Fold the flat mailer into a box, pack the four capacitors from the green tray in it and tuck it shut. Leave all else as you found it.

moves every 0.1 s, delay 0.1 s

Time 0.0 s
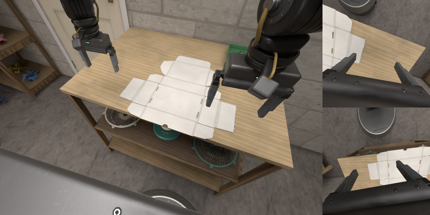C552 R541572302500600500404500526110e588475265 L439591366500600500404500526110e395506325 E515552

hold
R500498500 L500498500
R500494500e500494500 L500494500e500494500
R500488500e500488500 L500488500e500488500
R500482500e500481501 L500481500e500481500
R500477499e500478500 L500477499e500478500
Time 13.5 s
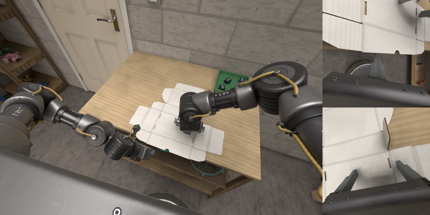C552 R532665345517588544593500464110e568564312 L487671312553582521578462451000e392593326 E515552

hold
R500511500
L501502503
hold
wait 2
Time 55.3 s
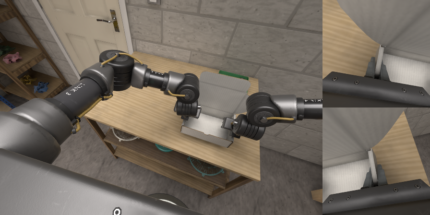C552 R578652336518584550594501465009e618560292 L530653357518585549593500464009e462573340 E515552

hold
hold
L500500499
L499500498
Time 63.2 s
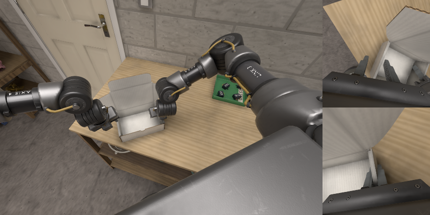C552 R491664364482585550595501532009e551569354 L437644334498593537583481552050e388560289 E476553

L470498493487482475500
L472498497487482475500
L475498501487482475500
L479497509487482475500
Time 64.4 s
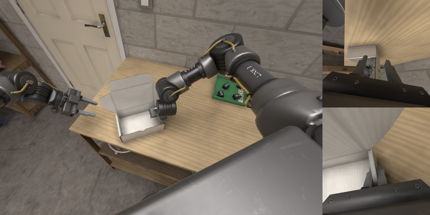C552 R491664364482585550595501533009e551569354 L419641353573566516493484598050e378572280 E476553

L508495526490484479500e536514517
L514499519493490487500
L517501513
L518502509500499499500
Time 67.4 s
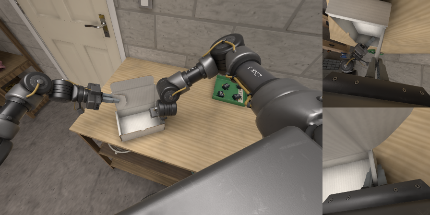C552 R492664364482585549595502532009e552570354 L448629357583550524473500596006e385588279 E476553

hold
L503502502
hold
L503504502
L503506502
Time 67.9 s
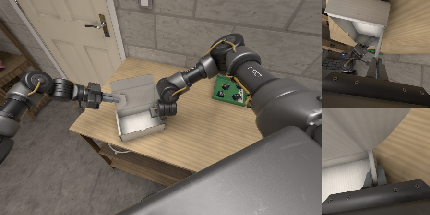C552 R492664364482585549595502532009e552570354 L448629357583550523473500596005e385588280 E476553

hold
hold
L504505501
hold
hold
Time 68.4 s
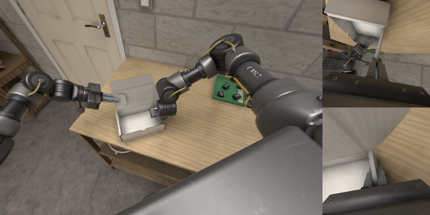C552 R492664364483585550595501532009e551570354 L447629357584549523473500596005e386588280 E476553

L502505501
L500506500
L499507500
L498507499
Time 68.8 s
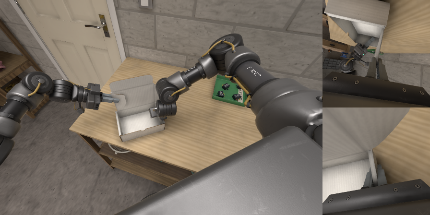C552 R492664364483585550595501532009e551570354 L447630357584549523473500596005e385588280 E476553

hold
hold
R500498500502499500521
R500494500
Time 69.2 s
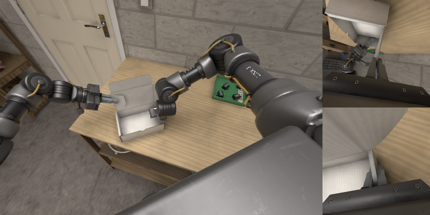C552 R491664364483585550595500532009e550570354 L446630357584549524473499596005e385588280 E476553

R500493499
R501494498502499501500
R503489494
R504479490e496483503
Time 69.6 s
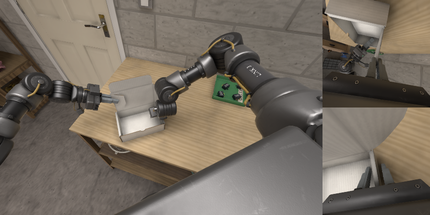C552 R491662363482584551595500533030e550569354 L446630357584549523473499596005e385588279 E476553

R508467486
R513462486
R521466493
R530474503
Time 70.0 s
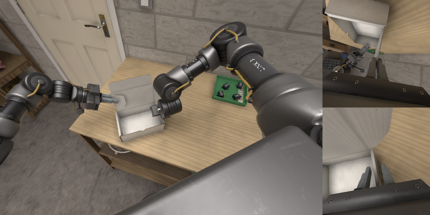C552 R495651358482584551594500533030e550560355 L446630357584549523473499596005e385588279 E476553

R539485514499502499500
R545492522499503500524
R549497526498504500500e571495489
R551499526498504500500
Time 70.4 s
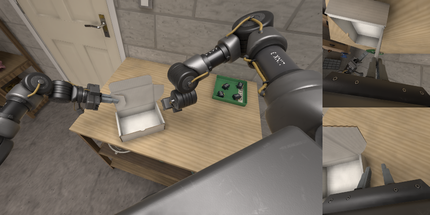C552 R509643362483584551595500531034e567554355 L446630357584549523473499596005e385588279 E476553

R552499523498505499500
R553500520497505499500
R554500517497505499500
R555501515498505500500
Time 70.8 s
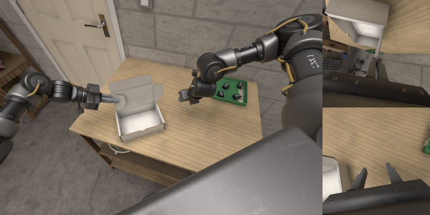C552 R530643372487586549597500525054e594553347 L446630357584549523473499596005e385588279 E476553

R556501513498505500500
R556501513498505500500e545498467
R555501513498505499500e537497469
R555501513498505499500e532498469
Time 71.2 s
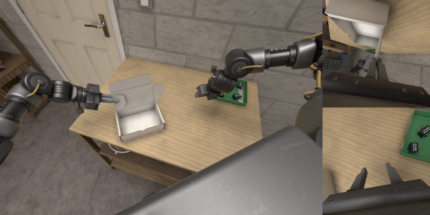C552 R552643377490588547598501518054e614554334 L446630357584549523473499596005e384588279 E476553

R555501513498505499500
R555501513498505500500
R551500513498505500500
R546500511498505499500
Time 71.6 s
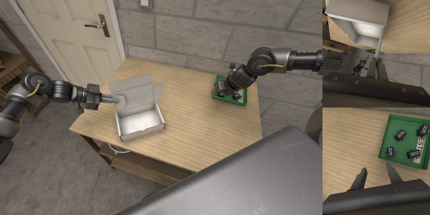C552 R574643382494589545599501512054e626554322 L446630357584549523473499596005e385588279 E476553

R536501508497505499500
R526501506498505499500
R513500503
R504500501500502500500
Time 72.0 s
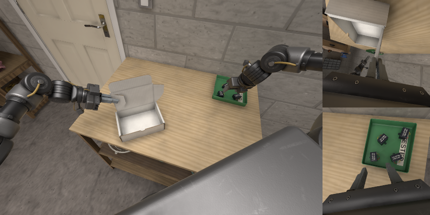C552 R590644386498590543600500505054e631554316 L446630357584549523473499596005e385588279 E476553

hold
hold
hold
hold
R499500501
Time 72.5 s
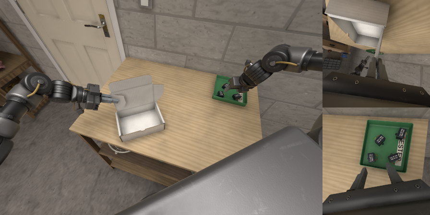C552 R591644386498590543600500503054e631554316 L446630357584549523473499596005e385588279 E476553

hold
R499500501
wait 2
R495509510499503500487
R490519519499506500500
R486532527500507500500 L499505500499500500500
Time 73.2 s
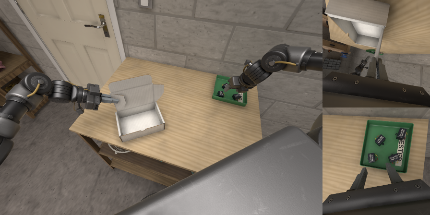C552 R591645388499591542600500502054e629554318 L446630357584549524473499596005e385588280 E476553

R486539528500507499500e466510536
R490532519500505499500
R495519508 L500505500
R500513501
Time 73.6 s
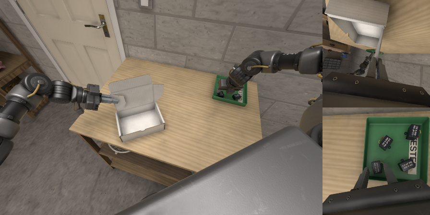C552 R585658397503591542600500493041e617558331 L446630357584549523473500596005e385588279 E476553

R500510500
R500507500
hold
hold
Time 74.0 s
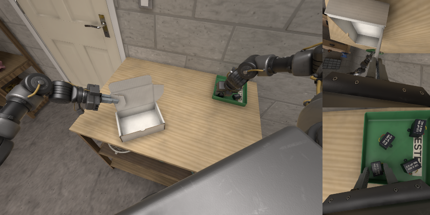C552 R586662397504591542600500492041e616560332 L446630357584549524473499596005e385589279 E476553

R500500500500500500477
hold
hold
hold
hold
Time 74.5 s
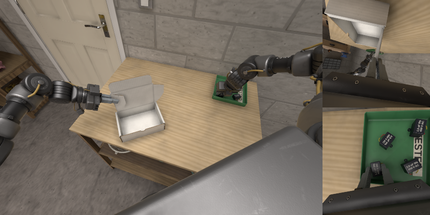C552 R586663397504591542600500492027e616560332 L446630357584549524473499596005e385589279 E476553

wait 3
R499499500
R499493500
R500486501
R500477501
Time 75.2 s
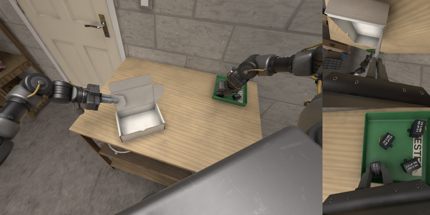C552 R585661397503591542600500492027e616560332 L446630357584549524473499596005e385589279 E476553

R500474500
R499480500
hold
R500500500500500500500
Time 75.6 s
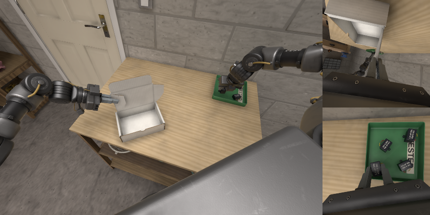C552 R586652397503591542600500492027e619556330 L446630357584549524473499596005e385589279 E476553

hold
hold
R488495496500497500500
R476489490500494500500
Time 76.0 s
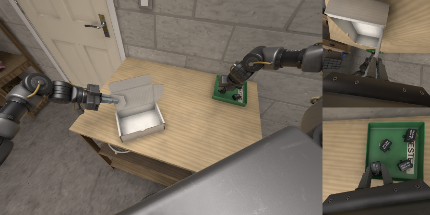C552 R585653397503591542600500493027e619556330 L446630357584549524473499596005e385589279 E476553

R462482484500493500500
R453480480500493500500e491490510
R447483478500493500500
R446488477499493500500
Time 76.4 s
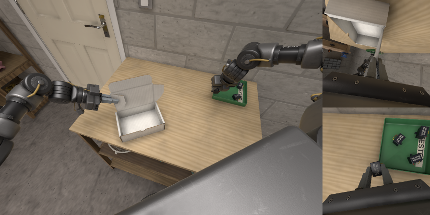C552 R570645390499590543600500502027e618554331 L446630357584549524473499596005e385588279 E476553

R444492476499492500500
R444495475499492500500
R443497475500493500500e461495527
R443498475500493500500
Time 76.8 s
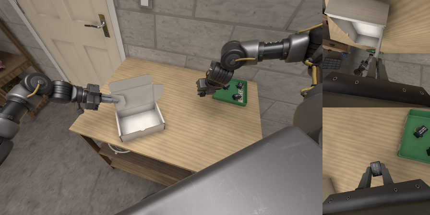C552 R548642380495591542599500513027e608552339 L446630357584549524473499596005e384588279 E476553

R444498476500493500500
R444498475499492500500
R443499474499492500500
R443500475500493500500e439498519
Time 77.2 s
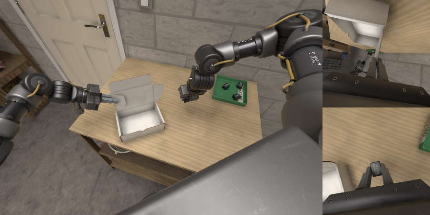C552 R525641370490591541597500523027e589551349 L446630357584549524473499596005e385588279 E476553

R444501476500493500500e438498515
R444500476500493500500e436498512
R444500477500495500500e434498506
R443500478e430498502
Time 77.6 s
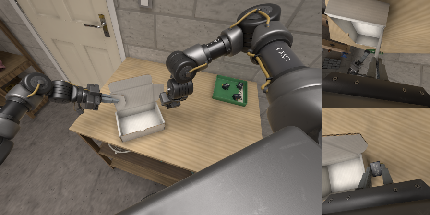C552 R503641360487591540595500532027e564550355 L446630357584549524473499596005e385588279 E476553

R442500480e427488495
R441500482e429488490
R443500485
R446504486
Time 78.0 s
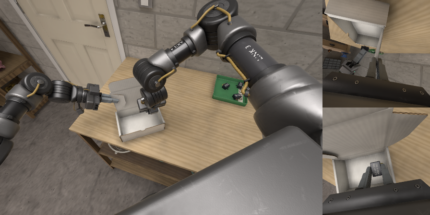C552 R480641352486591540594500533027e536546354 L446629357584549524473499596005e385588279 E476553

R453513490
R461525495
R472539501
R481546506
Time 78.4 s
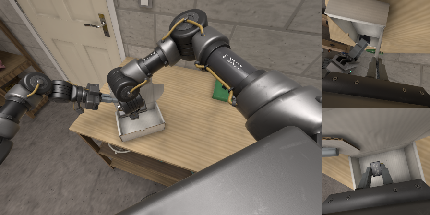C552 R462647349487591540595500533027e517551348 L446629357584549524473499596005e385588279 E476553

R491538506
R497523503
R501512501
R501507501500500500514
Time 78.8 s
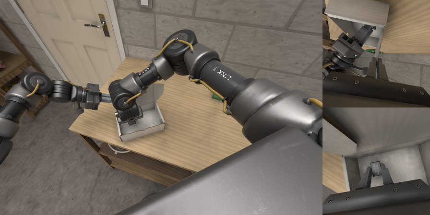C552 R458660350486591540594500533027e513563346 L446629357584549524473499596005e384588279 E476553

hold
hold
hold
hold
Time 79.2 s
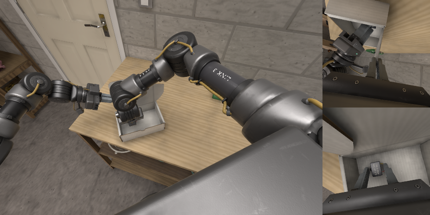C552 R458662350486591540594500533041e513564346 L446629357584549524473499596005e385588279 E476553

hold
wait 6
R502489495
R504476491
R509462489
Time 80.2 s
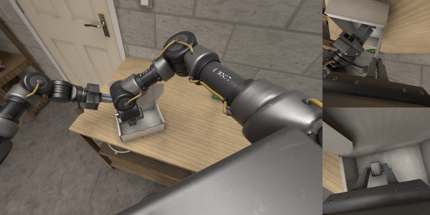C552 R459660350486591540595500533041e513563346 L446629357584549524473499596005e384588279 E476553

R516456492e508462507
R529465500e519460509 Le502498501
R542480510e533472513
R552494516e547487516
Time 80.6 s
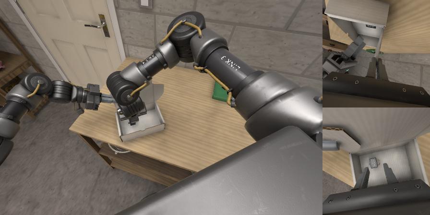C552 R465646347486590540594500533041e517551349 L446630357584549524473499596005e385589279 E476553

R555500519e555496516
R555502520e563503513
R555502520500501500513e566506510
R554501521e568505505
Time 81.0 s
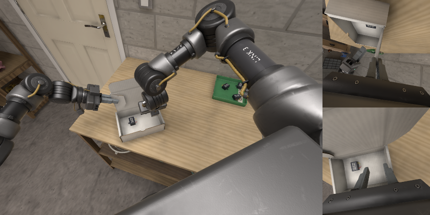C552 R486645353486591540594500533041e538548354 L446631357584549524473499596005e385589279 E476553

R555500523500501500500e569500501
R554499523499502500500
R553498524
R553498524500502500500
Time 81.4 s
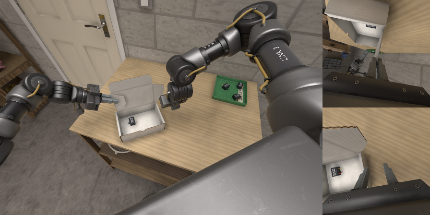C552 R508644362487591540595500531041e566549355 L446630357584549524473499596005e385588279 E476553

R554499524
R554501521500502500500
R554503519500502500500e556502476
R555505517500502499500e551503473
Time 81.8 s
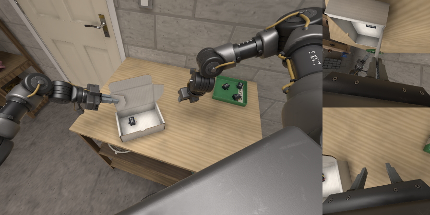C552 R530644371487591540596501529054e592550348 L446630357584549524473499596005e385589279 E476553

R556506516500502499500e548504471
R557508516500502500500e546506468
R556509515500502500500e540507468
R556507515e535505468
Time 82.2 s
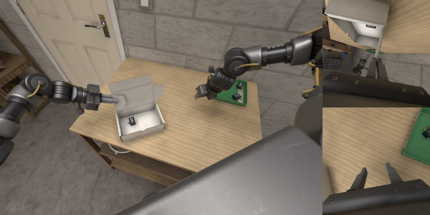C552 R552646378489591540597500526054e612552336 L446630357584549524473499596005e385588279 E476553

R556507515500502500500e530503471
R555507515
R555508516501502500500
R556508516501502500500
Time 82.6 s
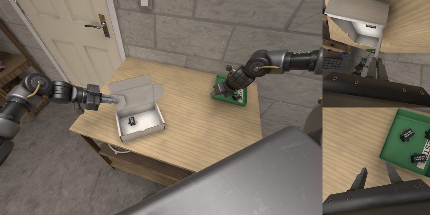C552 R575649384490591540597500524054e624553324 L446630357584549524473499596005e385589279 E476553

R555507515500502500500
R551506514500502500500
R545506513
R536505510500502499500
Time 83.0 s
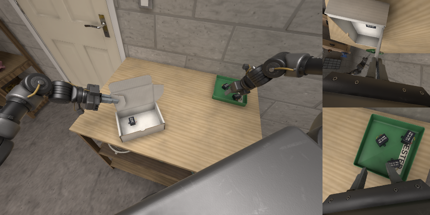C552 R597652390490591541598500522054e630555317 L446630357584549524473499596005e385589279 E476553

R526504507500502499500
R513501504
hold
hold
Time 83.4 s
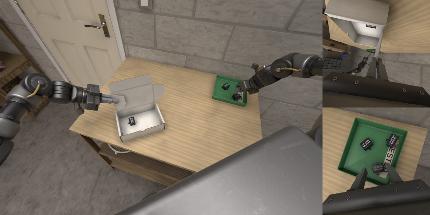C552 R608654393492591541598500519054e631556316 L446630357584549524473499596005e385589279 E476553

hold
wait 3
R499501501
hold
hold
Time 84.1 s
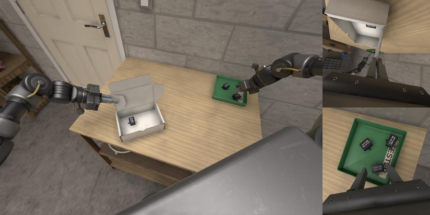C552 R608654393492591541598500519054e631556316 L446630357584549524473499596005e385589279 E476553

hold
R500507500500501500500
R500514500
R500521500500501500500
R500522500500501500500
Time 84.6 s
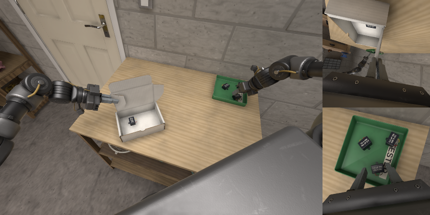C552 R608658393492591542598500519054e630557317 L446630357584549524473499596005e385589279 E476553

R500520500
R500515500
R500508500
R499503500
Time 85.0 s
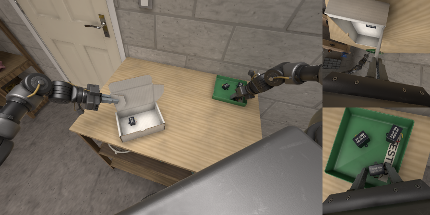C552 R608665393493591541598500518054e628559320 L446630357584549524473499596005e385589279 E476553

hold
R499500500500500500477
hold
hold
hold
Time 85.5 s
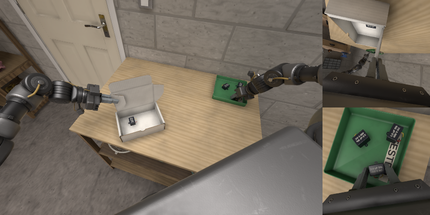C552 R608665393493591542598500518040e627560320 L446630357584549524473499596005e385589279 E476553

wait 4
R500499501
R500492501
R500484501
R499474500
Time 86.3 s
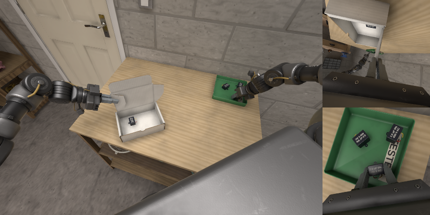C552 R608664393493591541598500518039e628559320 L446630357584549524473499596005e385589279 E476553

R499470500
R500478500
hold
hold
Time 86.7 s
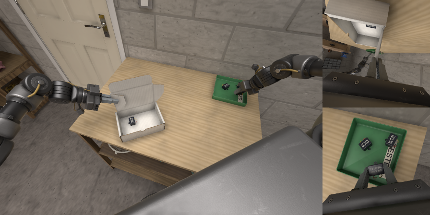C552 R608654393493591542598500518039e631556316 L446630357584549524473499596005e385589279 E476553

hold
hold
R488496497500499500500
R474491494
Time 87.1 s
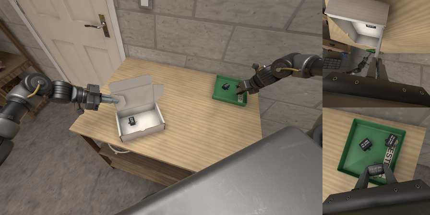C552 R608654393493591541598500518039e631556316 L446630357584549524473499596005e385589279 E476553

R459485490500498500500
R450483488500497500500
R446484486500497500500
R444487485500497500500
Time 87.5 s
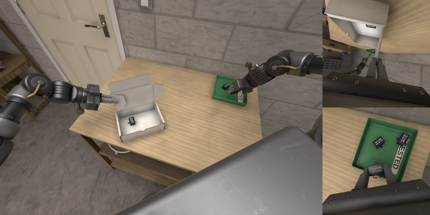C552 R595649389492591542598500520039e631555316 L446630357584549524473499596005e385589279 E476553

R443491486
R442496486499498500500
R442498485499497500500e473497530
R443499485e469496532
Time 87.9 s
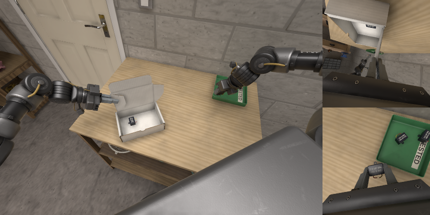C552 R572645384490590542597500523039e625555324 L446630357584549524473499596005e385589279 E476553

R442499485500497500500e465498533
R442500485e459498535
R442500485500497500500
R443498485500497500500
